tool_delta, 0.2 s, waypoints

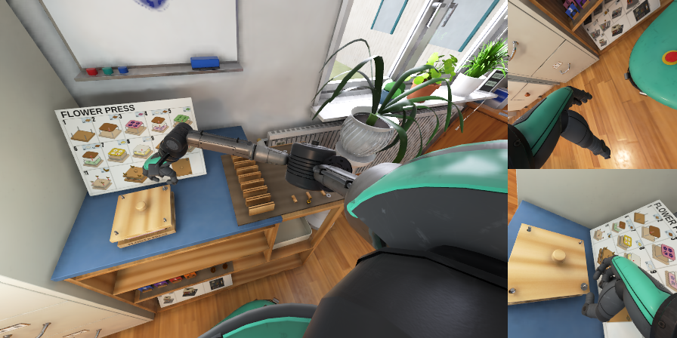R -285 479 394, 1 100 0, -98 1 21, 16, tips 17 25 106, 17 69 108, 6 44 74, -10 39 65, -21 39 59. L -328 912 -265, 2 92 -39, 52 -34 -78, 96, tips 15 12 123, 21 -106 124, 4 -106 125, -13 -107 122, -28 -104 102. Base. Head -33 43. Camera 1369, 2 71 70, 100 -3 0

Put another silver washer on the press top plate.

R488455489500500511501t500500500i500501500m500500500r500501501l500500500 L500500500t500500500 B500500500
